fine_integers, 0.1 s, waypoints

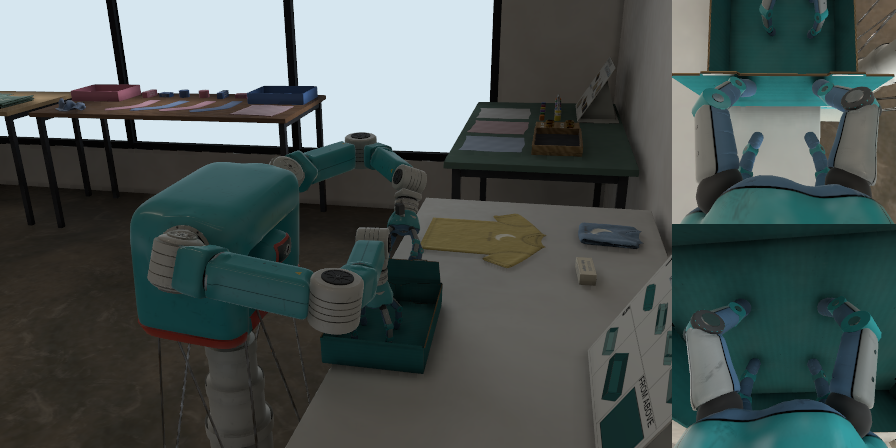R 364 0 15, 1 0 -100, 73 69 0, 92, tips 0 -53 123, 53 0 123, 0 53 123, -53 0 123. L 378 206 99, 0 -62 -79, -69 -57 45, 80, tips 0 47 122, 46 0 123, 0 -47 123, -47 0 123. Base. Camera 689 -1294 781, -28 89 -35, 96 28 -4
36412,-9,1484,12425,28808,49,9195,0,-5255,12295,5316,0,12291,0,5280,12265,-5305,0,12322,37752,20556,9857,23251,-9261,3223,8021,0,4685,12246,4610,0,12293,0,-4676,12318,-4652,0,12301,0,0,0

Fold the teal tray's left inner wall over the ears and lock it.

36423,-54,491,12443,28784,-217,9141,0,-5243,12298,5950,0,12352,0,5227,12294,-5376,0,12386,37843,18497,9357,23645,-9405,3015,8097,0,4758,12339,4595,0,12340,0,-4517,12285,-4662,0,12294,-55,0,1
